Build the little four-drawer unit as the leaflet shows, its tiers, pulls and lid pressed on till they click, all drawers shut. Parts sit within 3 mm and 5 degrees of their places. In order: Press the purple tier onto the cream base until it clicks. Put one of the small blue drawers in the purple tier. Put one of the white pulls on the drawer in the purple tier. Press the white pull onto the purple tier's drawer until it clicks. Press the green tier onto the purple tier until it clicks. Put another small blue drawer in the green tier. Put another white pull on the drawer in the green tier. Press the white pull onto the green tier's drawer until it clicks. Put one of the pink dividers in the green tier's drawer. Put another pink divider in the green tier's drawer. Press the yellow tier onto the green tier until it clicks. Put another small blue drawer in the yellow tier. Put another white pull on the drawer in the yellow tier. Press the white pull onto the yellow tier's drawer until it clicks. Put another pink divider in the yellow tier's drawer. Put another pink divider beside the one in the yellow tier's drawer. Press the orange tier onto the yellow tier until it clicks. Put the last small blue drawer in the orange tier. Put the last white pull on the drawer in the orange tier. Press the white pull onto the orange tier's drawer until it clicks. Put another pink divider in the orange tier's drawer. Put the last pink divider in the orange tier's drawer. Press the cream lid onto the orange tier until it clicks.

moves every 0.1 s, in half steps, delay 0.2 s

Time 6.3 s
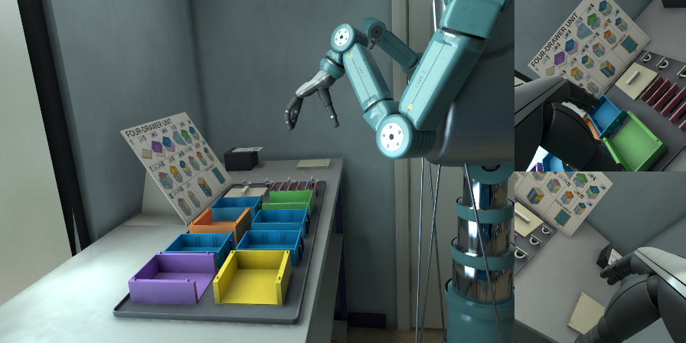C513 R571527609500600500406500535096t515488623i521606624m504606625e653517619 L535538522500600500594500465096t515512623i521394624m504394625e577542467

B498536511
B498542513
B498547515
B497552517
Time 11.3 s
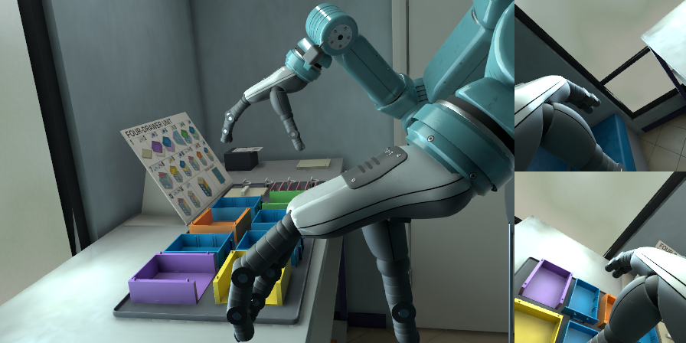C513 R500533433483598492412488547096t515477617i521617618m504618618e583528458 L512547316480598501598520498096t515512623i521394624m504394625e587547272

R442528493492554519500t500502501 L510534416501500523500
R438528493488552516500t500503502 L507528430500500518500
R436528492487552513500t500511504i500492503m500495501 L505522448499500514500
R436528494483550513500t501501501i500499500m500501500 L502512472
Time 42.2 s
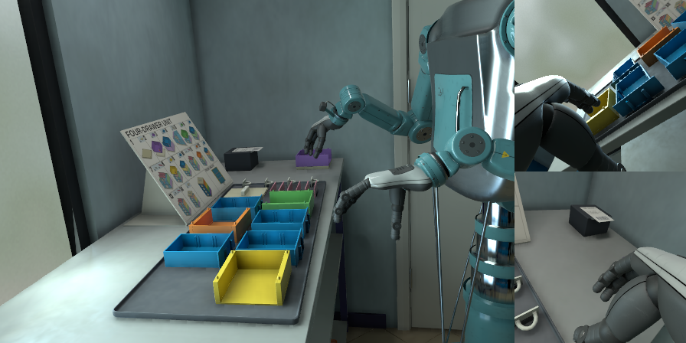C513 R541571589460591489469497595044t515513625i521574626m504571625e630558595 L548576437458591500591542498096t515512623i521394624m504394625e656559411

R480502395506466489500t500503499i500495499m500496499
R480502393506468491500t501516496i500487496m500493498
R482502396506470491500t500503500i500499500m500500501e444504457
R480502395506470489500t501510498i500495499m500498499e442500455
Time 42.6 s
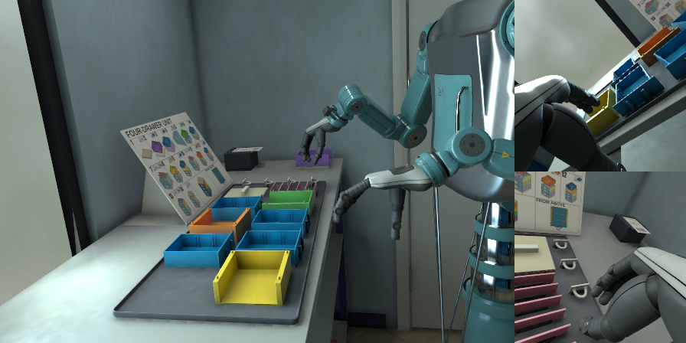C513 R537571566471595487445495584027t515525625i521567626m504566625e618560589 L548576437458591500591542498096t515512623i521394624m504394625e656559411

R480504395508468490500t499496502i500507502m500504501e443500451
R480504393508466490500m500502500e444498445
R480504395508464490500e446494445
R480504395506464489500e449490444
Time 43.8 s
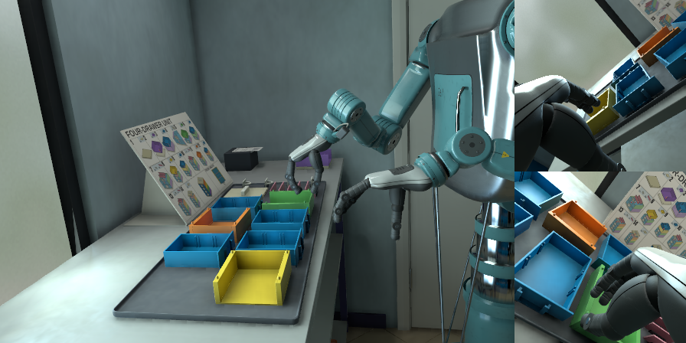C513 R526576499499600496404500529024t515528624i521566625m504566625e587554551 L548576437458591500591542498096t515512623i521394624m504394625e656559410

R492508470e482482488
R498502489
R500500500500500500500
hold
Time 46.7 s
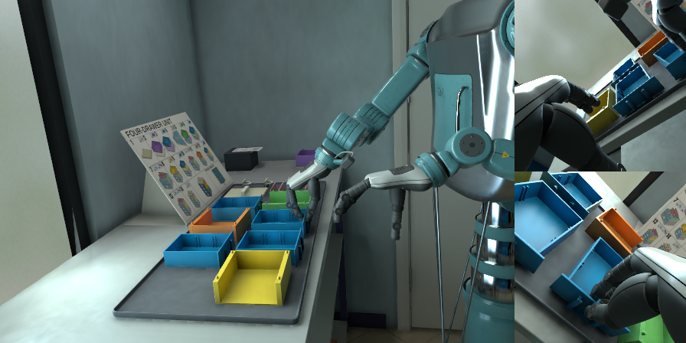C513 R523588486500600500402500520000t516540624i523552625m504553624e577545548 L548576437458591500591542498096t515512623i521394624m504394625e656559410

R500488500
R500476500e485484505
R500464500e476474507
R498458500e478476505
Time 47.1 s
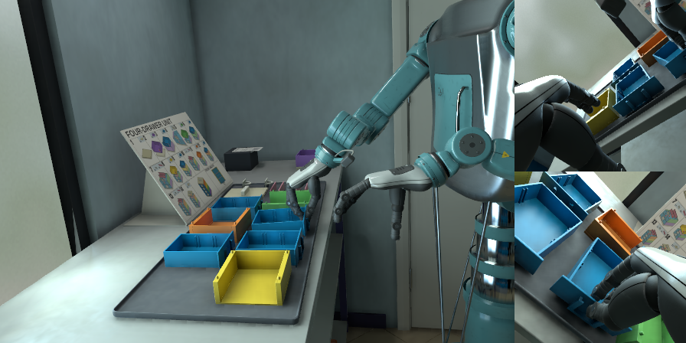C513 R523586486500600500402500520000t514541623i521552625m501553624e577545548 L548576437458591500591542498096t515512623i521394624m504394625e656559410

R500450500e482480500
R500442502
R500444500
R500456500
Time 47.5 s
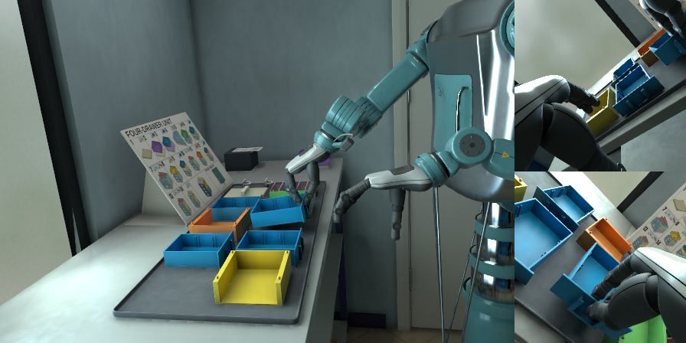C513 R523576486500600500402500520000t514541623i520552625m501553624e573540549 L548576437458591500591542498096t515512623i521394624m504394625e656559410

R500476500
hold
hold
hold
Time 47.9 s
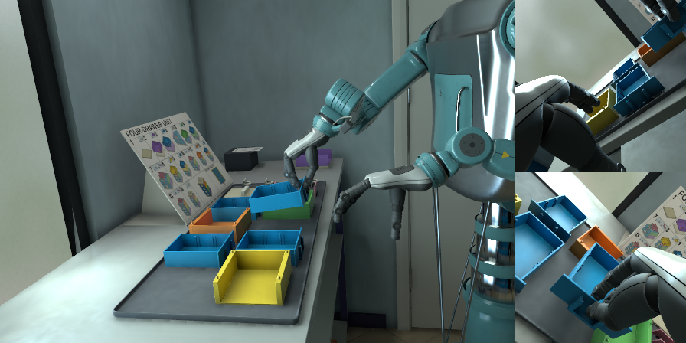C513 R523569486500600500402500520000t514541623i520552625m501553624e571538549 L548576437458591500591542498096t515512623i521394624m504394625e656559410

R502492527498500500500
R506484557
R508476586497502497500e501500580
R511468599493502494500e496484602
R511460607491502494500e502480611
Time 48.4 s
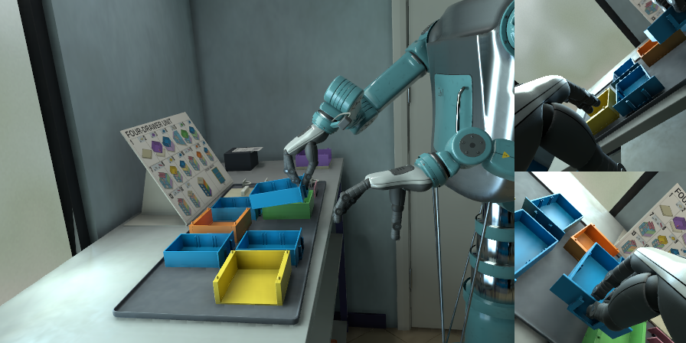C513 R523567492500600499402500520000t514541623i520552625m501553624e571538554 L548576437458591501591542498096t515512623i521394624m504394625e656559410

R513454609490500492500e516484606
R513450609488500491500e525486602
R515448610486502491500e532482597
R515448610486502489500e540486591
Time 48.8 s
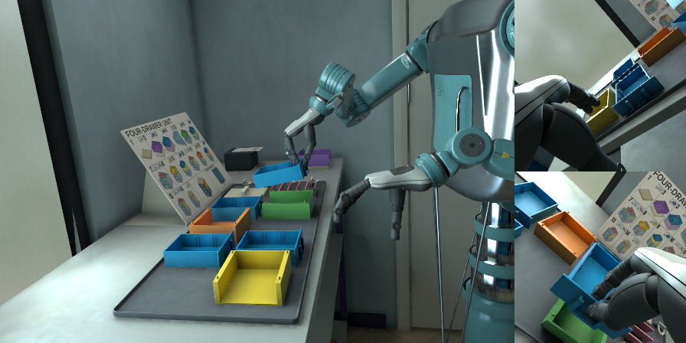C513 R526559513504600492402505521000t514541623i520552625m501553624e572535576 L548576437458591501591542498096t515512623i521394624m504394625e656559410

R517450610486500489500e546486582
R519454609488500491500t506536479i498473485m504486493e552482581
R522456607489500494500e556474582
R524462608491500494500
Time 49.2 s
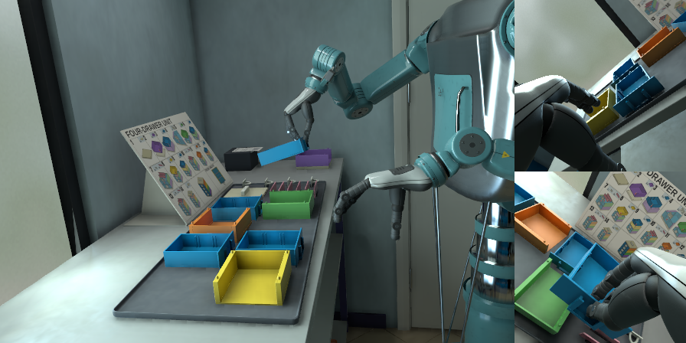C513 R529548536511598482403514521000t514541623i520552625m501553624e580532596 L548576437458591501591542498096t515512623i521394624m504394625e656559410

R524468608491502494500
R526476606495502495500
R531484603
R535496602
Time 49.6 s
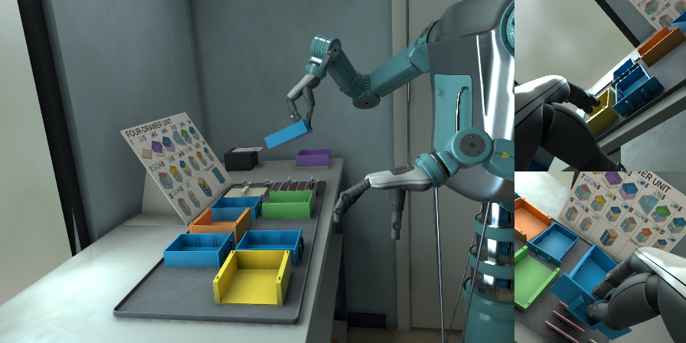C513 R534540559515596474404520520000t514541623i521552625m502553625e594527613 L548576437458591501591542498096t515512623i521394624m504394625e656559410

R535504600503502503500
R534510587507502506500e596452539
R532512570509500504500e576488519
R533518566509498504500e562538495
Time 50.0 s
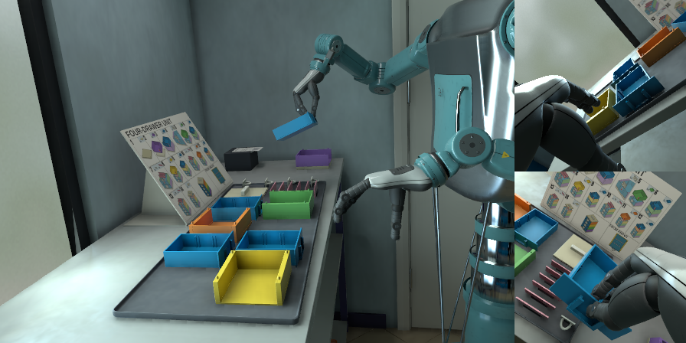C513 R541539581515595474404520521000t514541623i521552625m502553625e614517626 L548576437458591501591542498096t515512623i521394624m504394625e656559410

R541530576513500507500e568574478
R553540587516502510500i498472483e581584465
R560548589518502510500e591580457
R565552588520502511500
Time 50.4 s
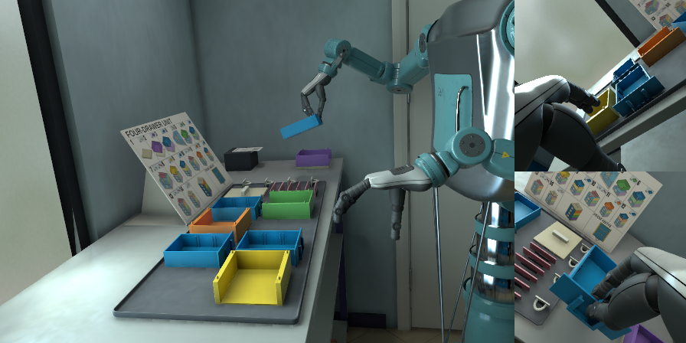C513 R549543596510598481403514521000t515541623i521552625m502553625e629522626 L548576437458591501591542498096t515512623i521394624m504394625e656559410

R569556585520502511500
R572558581520502511500
R576560576518502510500
R576558572518502510500
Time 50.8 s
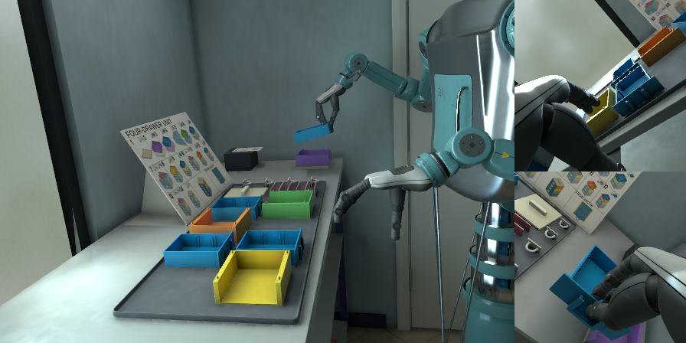C513 R562553616501600494403503523000t514541623i520552625m502553625e649537615 L548576437458591501591542498096t515512623i521394624m504394625e656559410

R577554570517502508500
R574548563513502507500
R561538550509502504500
R546526535
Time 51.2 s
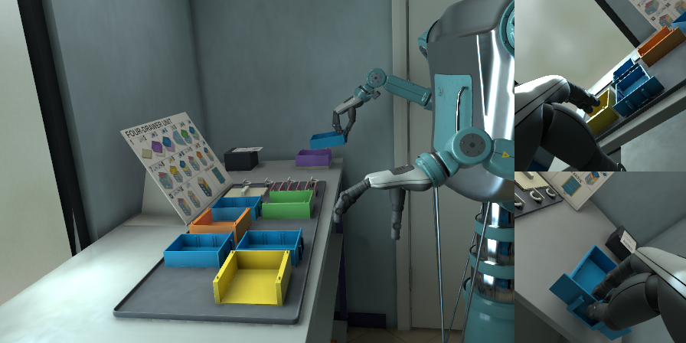C513 R578565632494600506403493524000t514541623i520552625m502553625e667544600 L548576437458591501591542498096t515512623i521394624m504394625e656559410

R525512518502500500500
R507504506502500500500
hold
R498500498
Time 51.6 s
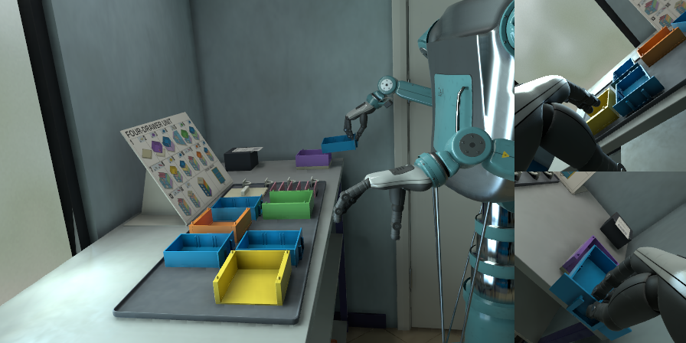C513 R588571640492599510404490524000t514541623i520552625m502553625e673544594 L548576437458591500591542498096t515512623i521394624m504394625e656559410

hold
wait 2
Rm503486492
hold
hold
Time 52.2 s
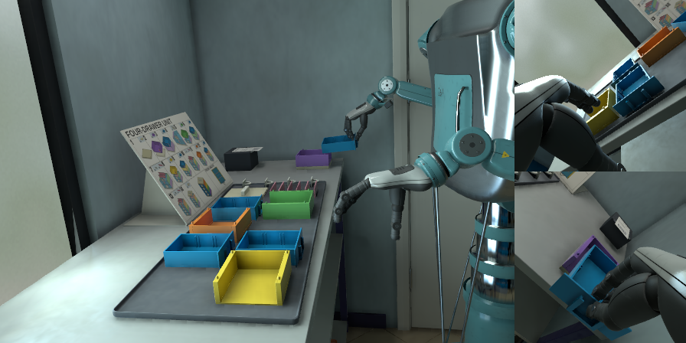C513 R588571640492599511404490524000t514541623i520552625m502553625e673544594 L548576437458591500591542498096t515512623i521394624m504394625e656559410

R498508500503500507500
R496516499505500513500t505535480m500487493
R496518499506500511500
R498516498
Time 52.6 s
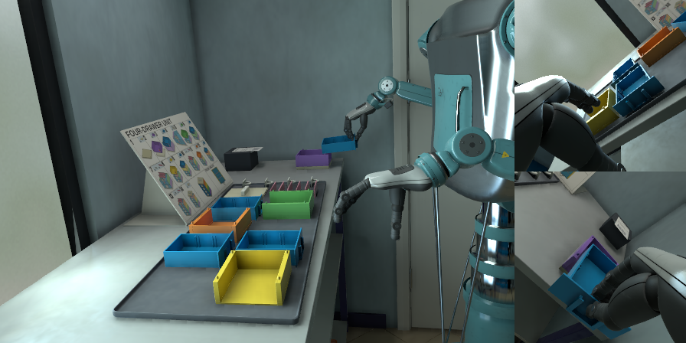C513 R587572640490599512404488524000t515541623i521552625m505553625e673545593 L548576437458591500591542498096t515512623i521394624m504394625e656559410

R499512496m503485491
R498510491498500500500
R499510496494500501500
R500514500487500503500m501486492
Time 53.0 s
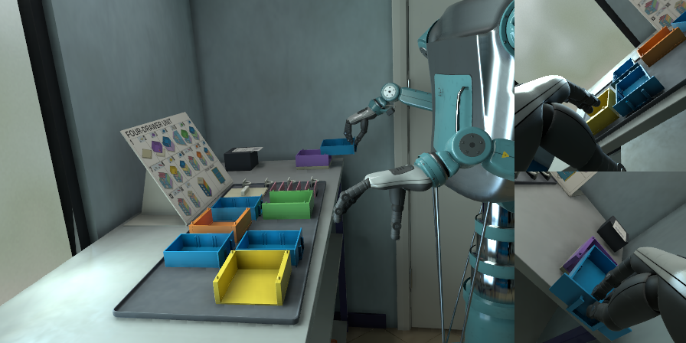C513 R587575640485598514404482524000t514541623i520552625m502553625e674547589 L548576437458591500591542498096t515512623i521394624m504394625e656559410

R499518506485500505500m501487493
R494520509487500503500
R484520509m497491495
R471518510498500502500
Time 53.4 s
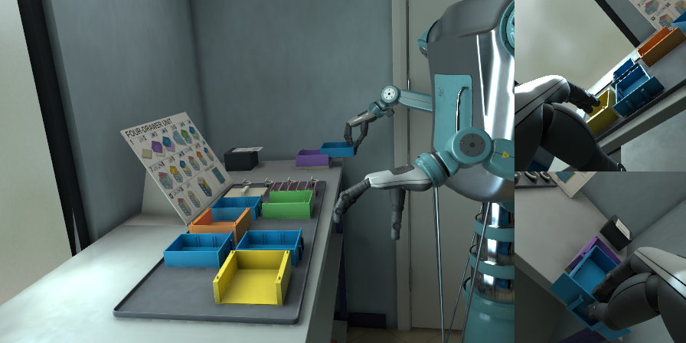C513 R586578639484598506405483525000t515541623i521552625m508552625e673547589 L548576437458591500591542498096t515512623i521394624m504394625e656559410

R465518511
R463516510m500487493
R461512512
R459508511
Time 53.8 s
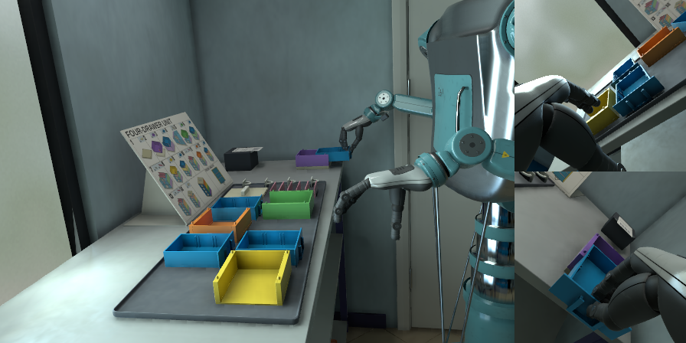C513 R581583641483598503405483526000t514541623i520552625m505553625e668549592 L548576437458591500591542498096t515512623i521394624m504394625e656559410

R455506511502498502500t506535480m496490495
R457504511
R465502511502500502500m496489494
R474502507m498488493
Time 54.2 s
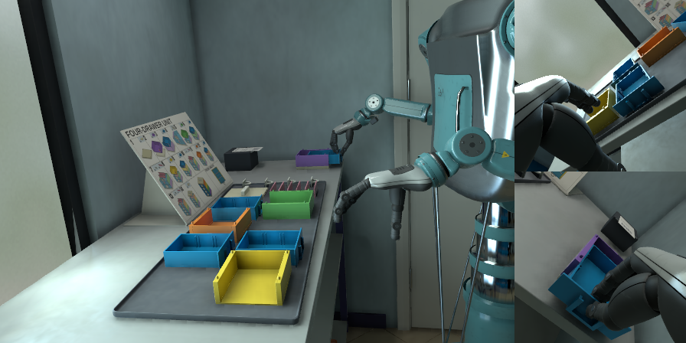C513 R572585644482598503405482525000t515541623i521552625m509553625e661550596 L548576437458591500591542498096t515512623i521394624m504394625e656559410

R483502504m500487492
R487502503t507535480m502486492
R487502503
R489502504m499487493
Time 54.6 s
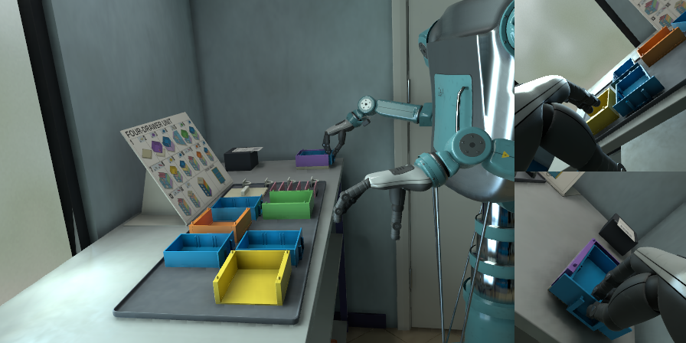C513 R566585645482598504405481525000t514541623i520552625m503553625e656551599 L548576437458591500591542498096t515512623i521394624m504394625e656559410

R493502503m503486492
hold
hold
hold
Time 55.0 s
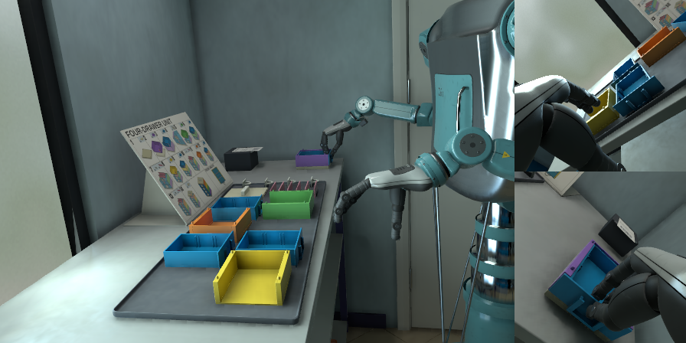C513 R564585646482598504405481525000t514541623i520551625m501552624e655551600 L548576437458591501591542498096t515512623i521394624m504394625e656559410

Rt503520492i499486494m503492496
Rt501500500i500499500m500499500
Rt500499500i500501500m500501500
Rt500499500i501502500m499502500
Rt500499499i500502499m499502499
Rt500499500i500503500m499503500
Rt501493500i500508500m500508500
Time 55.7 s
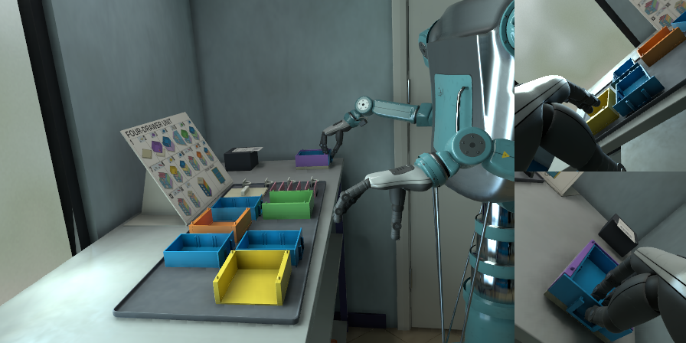C513 R564586646482598504405481525001t514537624i520553625m501554625e654551600 L548576437458591500591542498096t515512623i521394624m504394625e656559410

Rt501492501i501508501m501508501
hold
Rt501499500m503502500
R500488500
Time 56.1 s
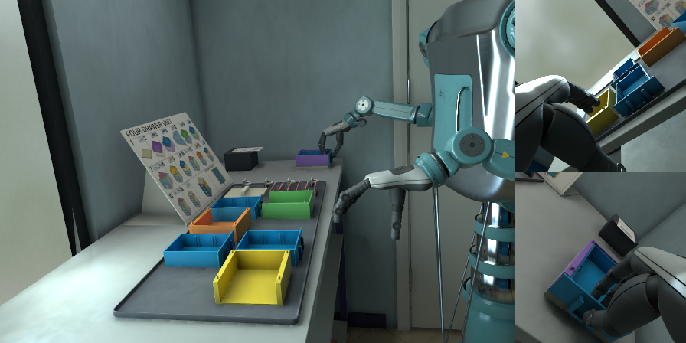C513 R564586646481598504405481525015t515531624i520561625m501561625e654551600 L548576437458591500591542498096t515512623i521394624m504394625e656559410

R498468498m502500500
R490452490t500502500i500499500
R477448474498500498500t501511497i500493498m501497499
R456454458499498496500t500502500i500497500m500498500
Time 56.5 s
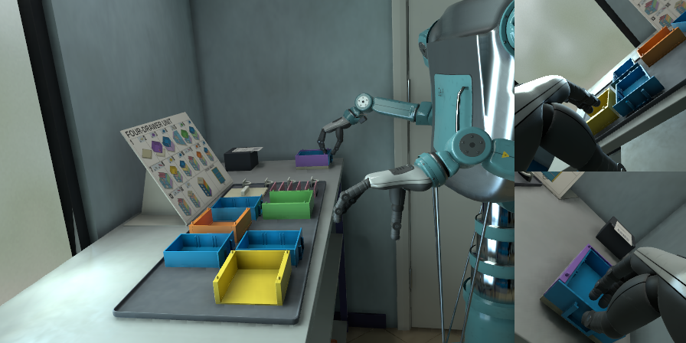C513 R564581646481598504405481525016t515531624i521562626m504562625e655550601 L548576437458591500591542498096t515512623i521394624m504394625e656559410

R436466445499498496500t500505499i500496499
R425480439499500496500t501514495i499490496m500495498
R418492437497500495500t500499500i500499500m500500501
R415502438497498493500t501508497i500494498m500497499
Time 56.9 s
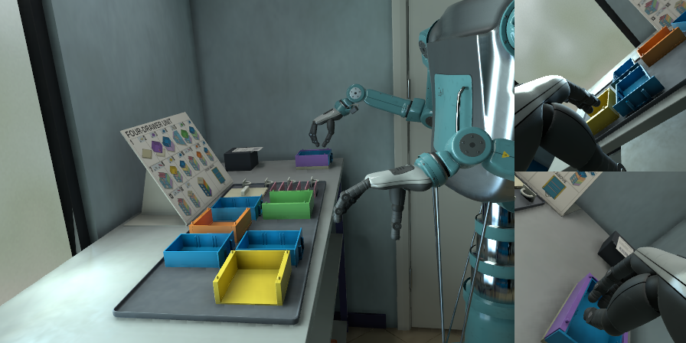C513 R553573636484599503405484525008t515536623i521557625m504560625e649549604 L548576437458591500591542498096t515512623i521394624m504394625e656559410

R415506440499498494500t499492503i501505502m500501501
R415508440499498496500t500502500i500499500m500499500e416510492
R415510440499498496500t499494503i500505502m500501501e414510483
R413512440499498496500e413506477
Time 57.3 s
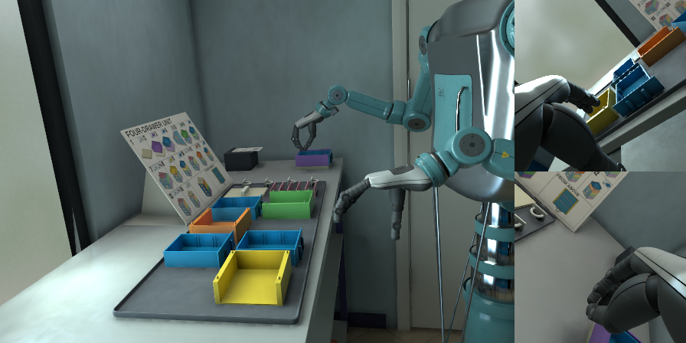C513 R535573623489599502404488524002t515540623i521555624m504558624e634550606 L548576437458591500591542498096t515512623i521394624m504394625e656559411

R413512440499498496500e412502473
R415512440499498496500
R414512442499498496500
R414512442499498496500
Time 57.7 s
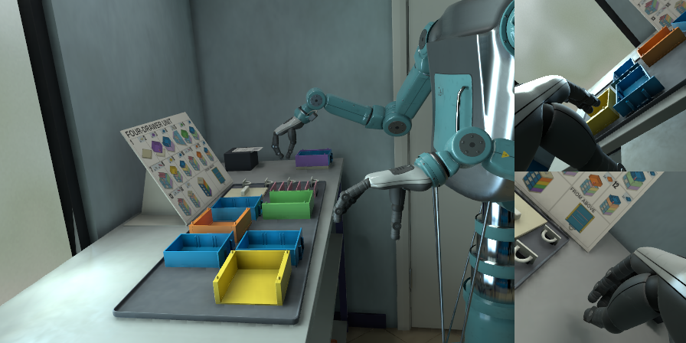C513 R517576610493600501403493523008t515535625i521558626m504559625e615551602 L548576437458591500591542498096t515512623i521394624m504394625e656559411

R412512442499498496500
R414510444499498496500
R415510447
R424510453498500498500
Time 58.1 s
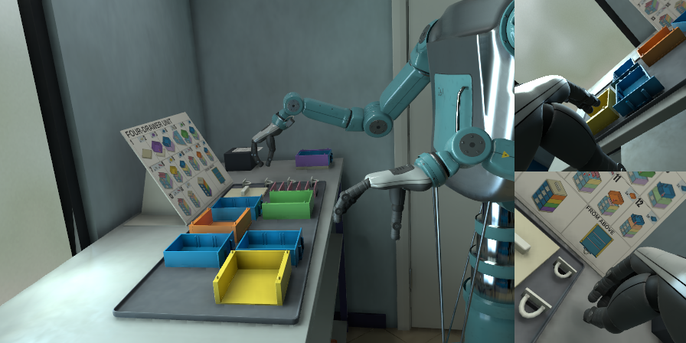C513 R499578598497600500402497522008t515535625i521558626m504559625e596549593 L548576437458591500591542498096t515512623i521394624m504394625e656559411

R441508462
R462504475500500500500
R484502488
hold
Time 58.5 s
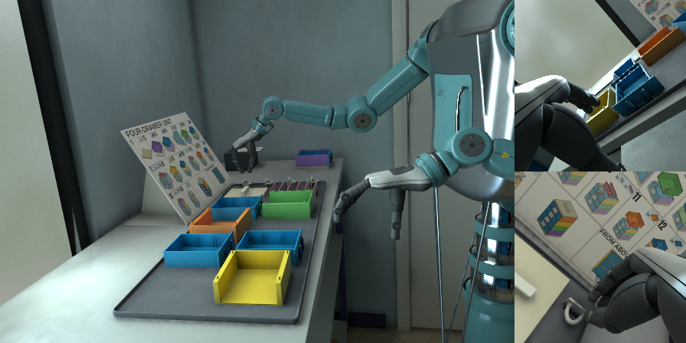C513 R484580589500600500402500521008t515535625i521558626m504559625e581542584 L548576437458591500591542498096t515512623i521394624m504394625e656559411

hold
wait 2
R500502502
R499502504
hold
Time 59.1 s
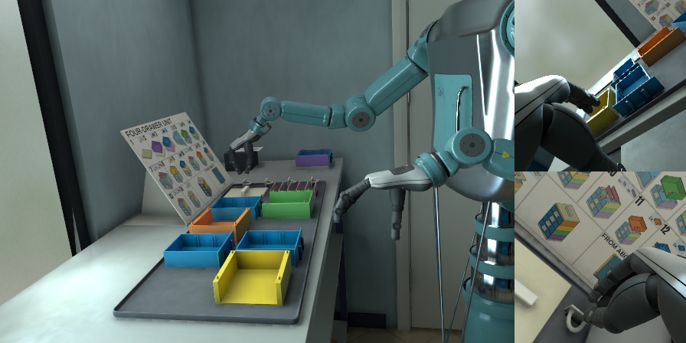C513 R483580588499600500402499521008t515535625i521558626m504559625e579541582 L548576437458591500591542498096t515512623i521394624m504394625e656559410

hold
hold
R500518500500498498500
R500534500500496498500
R500534500
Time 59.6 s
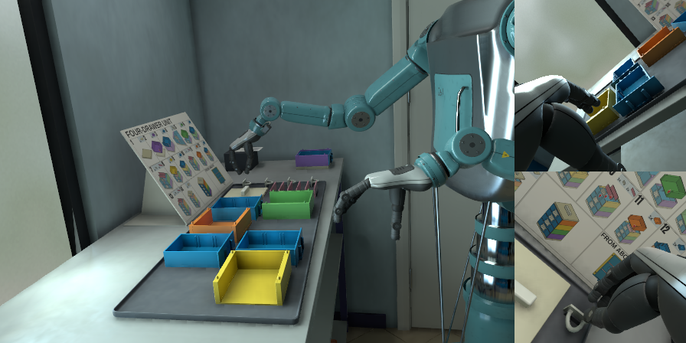C513 R483580588499600500402499521008t515535625i521558626m504559625e579541582 L548576437458591500591542498096t515512623i521394624m504394625e656559410

R502528500
R500520498
R500514498
hold
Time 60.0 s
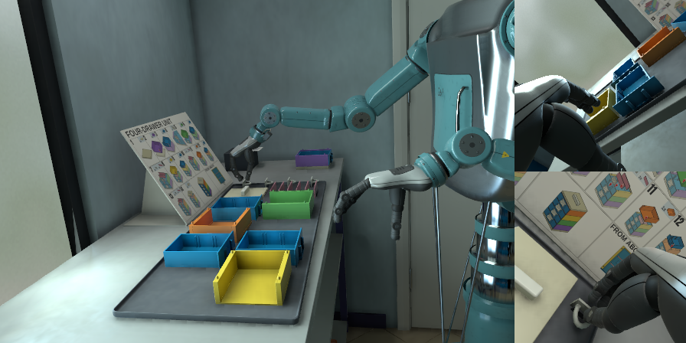C513 R483587588500600500402500520008t515535625i521558626m504559625e579542581 L548576437458591500591542498096t515512623i521394624m504394625e656559410

Rt501499500
R500502500t501504500i500497500m500497500
Rt501506500i500494500m500495500
Rm500495500
